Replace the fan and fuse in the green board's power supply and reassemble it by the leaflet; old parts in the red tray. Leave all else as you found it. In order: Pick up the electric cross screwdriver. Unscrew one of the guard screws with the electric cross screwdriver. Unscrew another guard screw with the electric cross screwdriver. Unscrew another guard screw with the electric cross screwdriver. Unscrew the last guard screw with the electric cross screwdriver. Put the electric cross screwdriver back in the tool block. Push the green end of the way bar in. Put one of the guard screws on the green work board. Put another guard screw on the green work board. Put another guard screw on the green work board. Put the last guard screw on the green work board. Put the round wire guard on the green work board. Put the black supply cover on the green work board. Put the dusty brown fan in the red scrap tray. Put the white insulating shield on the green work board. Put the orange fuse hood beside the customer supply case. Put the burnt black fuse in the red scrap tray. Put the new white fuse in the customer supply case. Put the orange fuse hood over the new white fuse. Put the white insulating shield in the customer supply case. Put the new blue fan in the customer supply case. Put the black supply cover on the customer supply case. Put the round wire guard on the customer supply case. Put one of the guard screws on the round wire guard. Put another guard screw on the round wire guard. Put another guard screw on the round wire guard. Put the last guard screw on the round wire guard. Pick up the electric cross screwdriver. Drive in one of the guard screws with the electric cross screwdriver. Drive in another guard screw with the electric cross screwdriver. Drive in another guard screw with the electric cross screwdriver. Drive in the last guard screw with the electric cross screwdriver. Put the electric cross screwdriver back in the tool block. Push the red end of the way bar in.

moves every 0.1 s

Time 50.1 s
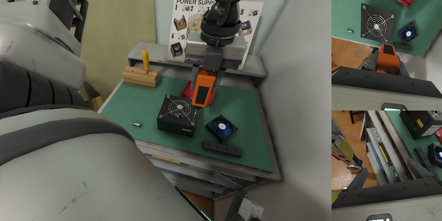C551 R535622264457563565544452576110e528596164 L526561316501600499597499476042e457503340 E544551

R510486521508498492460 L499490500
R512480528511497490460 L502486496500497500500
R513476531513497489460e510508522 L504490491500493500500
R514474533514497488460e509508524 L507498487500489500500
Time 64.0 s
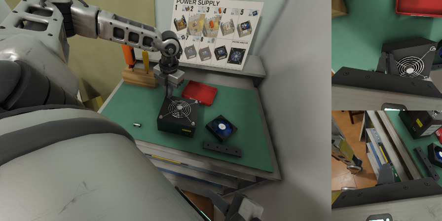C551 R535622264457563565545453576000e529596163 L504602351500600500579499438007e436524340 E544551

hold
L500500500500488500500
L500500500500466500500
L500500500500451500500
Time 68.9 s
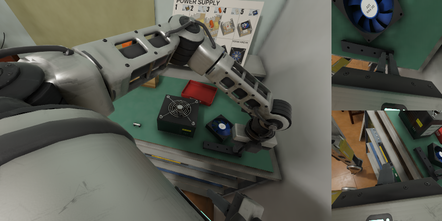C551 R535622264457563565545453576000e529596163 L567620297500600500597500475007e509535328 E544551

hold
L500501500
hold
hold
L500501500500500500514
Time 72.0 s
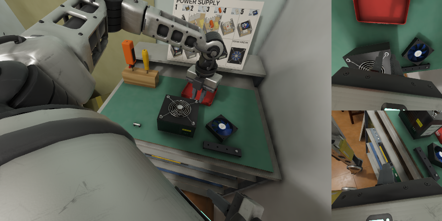C551 R535622264457563565545453576000e529596163 L534600343500600500579500438021e465522344 E544551

L500508500
L500505500
hold
hold
L500500500499500500479
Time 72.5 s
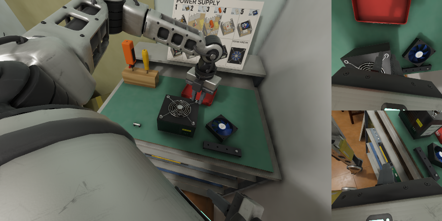C551 R535622264457563565545453576000e529596163 L534602343500600500579500438021e465523344 E544551

hold
hold
hold
L500500500500496500500e501497500
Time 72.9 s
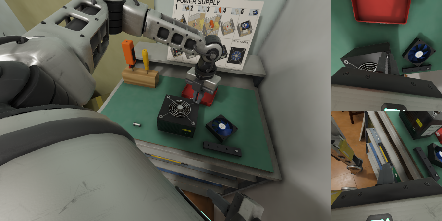C551 R535622264457563565545453576000e529596163 L534602343500600499579500438008e465524344 E544551

L500500500500477500500e501496500
Re499501501 L501500500501457500500
L500500500500448500500
L500499499500449499500e499498500
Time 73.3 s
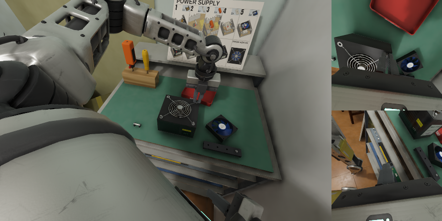C551 R535622264457563565545453576000e528596163 L534602343500600500599500488008e465523344 E544551

L501498500500462500500
L501497500500475500500
L501494499500480500500
L501491500500483499500
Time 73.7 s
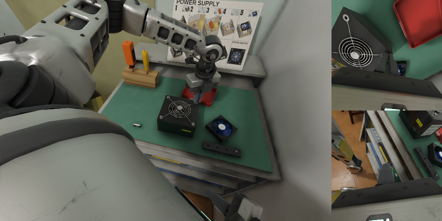C551 R535623264457563565546453576000e528596163 L534601343500600500594500534008e465523344 E544551

L500489500500490499500
L500488499
L505488492500503501500
L510491483500508501500
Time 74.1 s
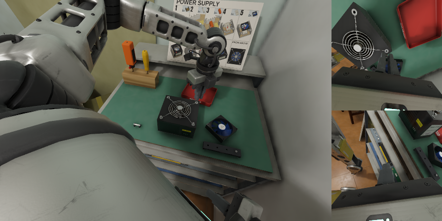C551 R535623264457563565545453576000e528596163 L535596342500600500591500541008e465521344 E544551

L516500472500513500500e518496498
L520509465500516500500e526500497
L523515461500518500500e531504496
L524518459500518500500e535507494
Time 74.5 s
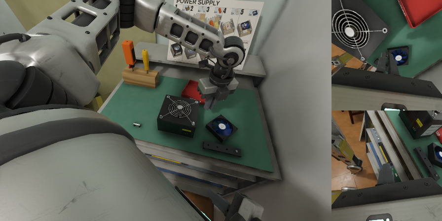C551 R535622264457563565545453576000e528596163 L543598327500600500598500519008e476520343 E544551

L523520459500518500500e536510492
L523520460499518500500e535511490
L524520461499517499500e536512487
L522521462500517499500
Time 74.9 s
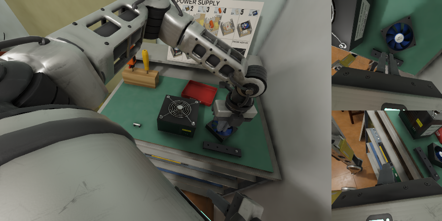C551 R535622264457563565545453576000e528596163 L553607309500600500600500491008e493525338 E544551

L518520468500514500500
L513517476500511500500
L507512487
L502507497
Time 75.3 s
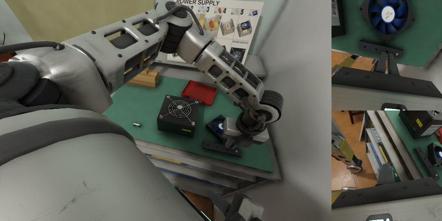C551 R535622264457563565545453576000e528596163 L559615298500600500597500475008e503530333 E544551

L500503500
L500501500
hold
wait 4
L500501500
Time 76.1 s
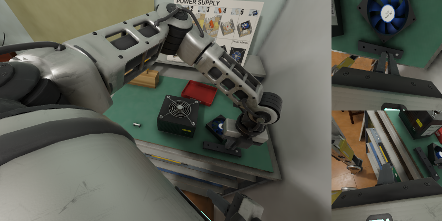C551 R535622264457563565545453576000e528596163 L559615298500600500597500475008e503531332 E544551

L500504500
L500506500
L500506501
L500506501
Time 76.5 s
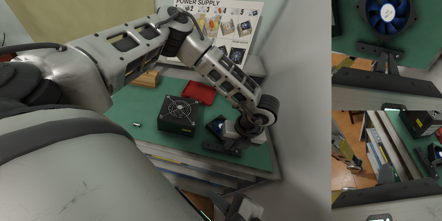C551 R535622264457563565545453576000e528596163 L559618298500600500597500475008e503532332 E544551

L499505500
L500505500
L500506500
L500506500
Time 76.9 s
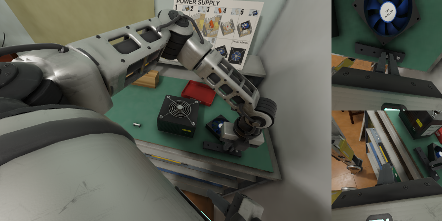C551 R535622264457563565545453576000e528596163 L559620298500600500597500475008e504533332 E544551

L500504500
L500502500
hold
hold
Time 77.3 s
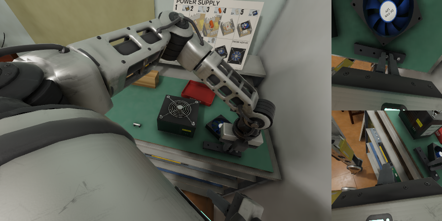C551 R535622264457563565545453576000e528596163 L559621298500600500597500475008e504534332 E544551

L500500500500501500513
hold
L500500500500500500500
hold
L500499500
L500494500
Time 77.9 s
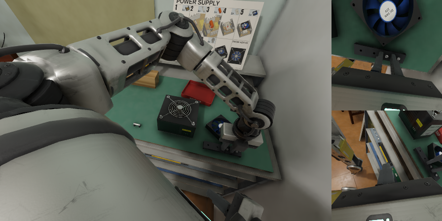C551 R535622264457563565545453576000e528596163 L559621298500600500597500475021e504534332 E544551

L499488500
L494477502500501500500
L487467505500502500500
L477466509500504500500
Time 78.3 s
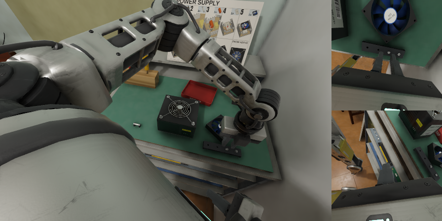C551 R535622264457563565546453576000e528596163 L556611299500600500596500473021e500528335 E544551

L467471513500506500500
L461478516500508500500e460480515
L458483517500508501500
L456487517500508501500
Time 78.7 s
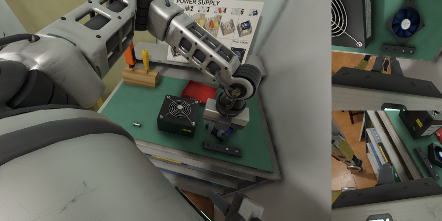C551 R535622264457563565546453576000e528596163 L540601306501600500593499463021e482519341 E544551

L455489518500509501500
L454492519500509501500
L454493518500509500500
L454494518500508500500
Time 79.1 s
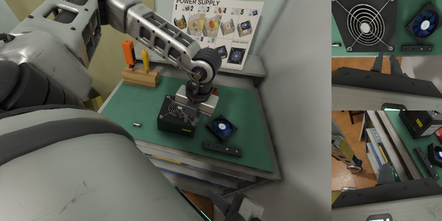C551 R535622264457563565545453576000e528596163 L522597313501600500588499452021e458518344 E544551

L455496518500508501500e444502491
L457499517500508501500
L461502516500508501500
L470506512500506501500
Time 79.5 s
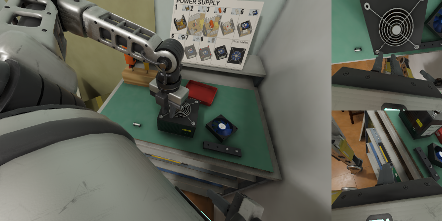C551 R535622264457563565545453576000e528596163 L501595322501600500580499440021e433522338 E544551

L482510507500503501500
L492508503
hold
L500500501501500500500
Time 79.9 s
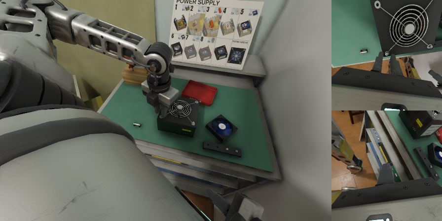C551 R535622264457563565545453576000e528596163 L496598323500600499579500438021e427524336 E544551

hold
hold
L500503500
L501506499
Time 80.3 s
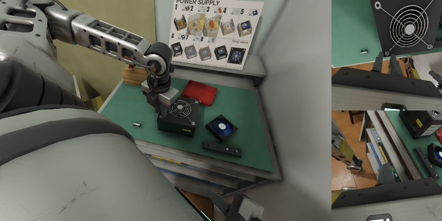C551 R535622264457563565545453576000e528596163 L496599324500600500579500438021e428524336 E544551

L501508499
L500507500
L499504500
L500502500
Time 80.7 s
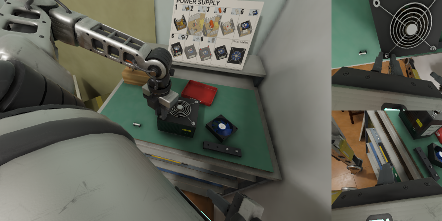C551 R535622264457563565545453576000e528596163 L496601323500600500579500438021e428525336 E544551

hold
hold
L500499500500500500479
hold
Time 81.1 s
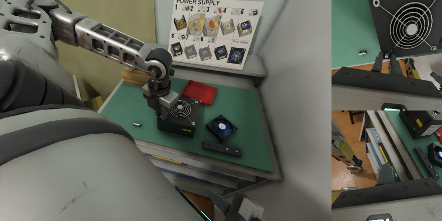C551 R535622264457563565545453576000e528596163 L496602323500600500579500438019e429525337 E544551

L500500500
hold
L500500500500496500500
L500500500500477500500
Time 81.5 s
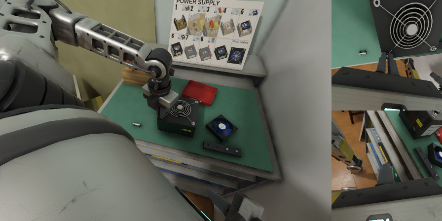C551 R535622264457563565545453576000e528596163 L496602323500600500580500440007e429525337 E544551

L500500500500457500500
L500500500500448500500
L500500500500449500500
L500498500500462500500
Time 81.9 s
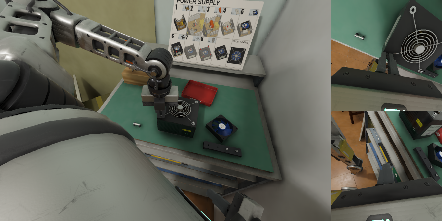C551 R535622264457563565545453576000e528596163 L496602323500600500600500507007e428526336 E544551

L500496500500475499500
L501494500500481499500
L500493500500483500500
L500490500500490500500
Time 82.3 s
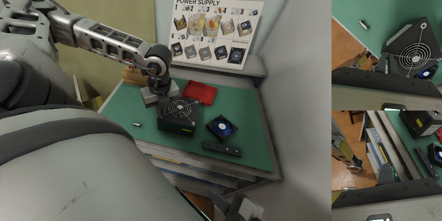C551 R535622264457563565545453576000e528596163 L496599324500600500592500540007e427526336 E544551

L501487499e500492499
L507483497500502500500e507489503
L516481494500506501500e519488508
L529489488500511501500e536488515
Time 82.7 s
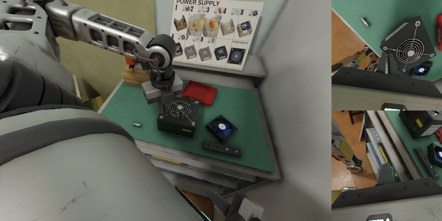C551 R535622264457563565545453576000e528596163 L500592322500600500592500538007e431522337 E544551

L540497484500514500500e552487517
L545505481499516500500
L546510481499517500500
L546513481500517499500
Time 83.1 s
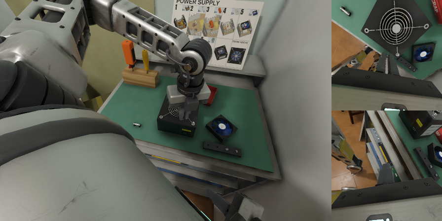C551 R535622264457563565545453576000e528596163 L518593314499600500599501515007e456518344 E544551

L545515481500516499500
L544517482500516499500
L543520482500516499500e551509492
L541524484500515499500e549512488
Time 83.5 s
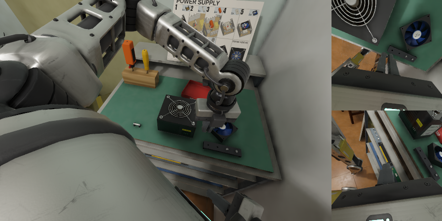C551 R535622264457563565545453576000e528596163 L538601306499600500600501491007e481521342 E544551

L537527485500514499500
L526528490500510499500
L516526495500506499500
L507518498
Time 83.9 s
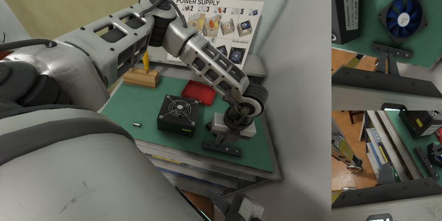C551 R535622264457563565545453576000e528596163 L550613301500600500597500475007e495529337 E544551

L502509500
L500504501
hold
hold
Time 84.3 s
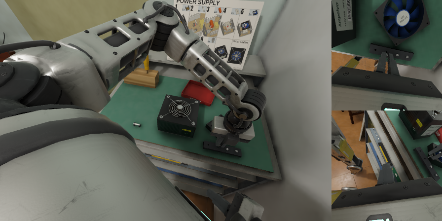C551 R535622264457563565545453576000e528596163 L551615301500600500597500475007e496530337 E544551

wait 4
L500501501
L500503501
L499505500
L499506500
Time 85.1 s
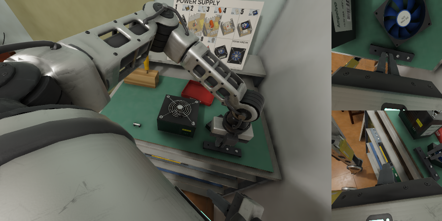C551 R535622264457563565545453576000e528596163 L550617301500600500597500475007e496531337 E544551

L500506500
L500506500
L500505500
L500505500
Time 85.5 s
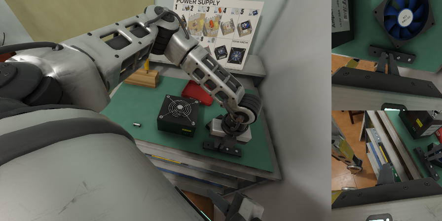C551 R535622264457563565545453576000e528596163 L551619301500600500597500475007e496533337 E544551

L500506500
L500505500
hold
hold
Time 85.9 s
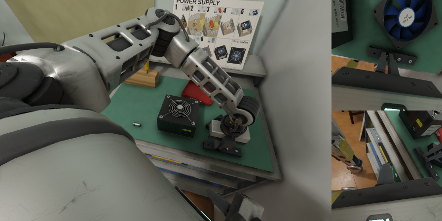C551 R535622264457563565545453576000e528596163 L550621301500600500597500475007e496534336 E544551

L500500500500500500513
hold
hold
hold
hold
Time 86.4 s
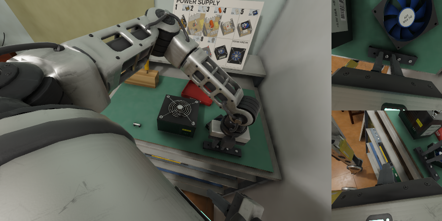C551 R535622264457563565545453576000e528596163 L550621301500600500597500475020e496534336 E544551

L500495500
L500489500
L497479502500502500500
L491469505500504500500
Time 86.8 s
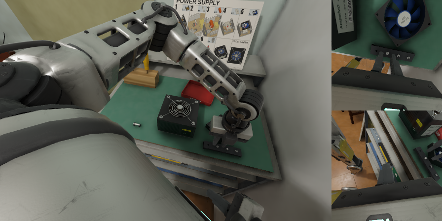C551 R535622264457563565546453576000e528596163 L549614301500600500596500473020e495531337 E544551

L483466510500508500500
L475469515500512501500
L470475519500514501500e464481510
L468480520500515500500e459483509
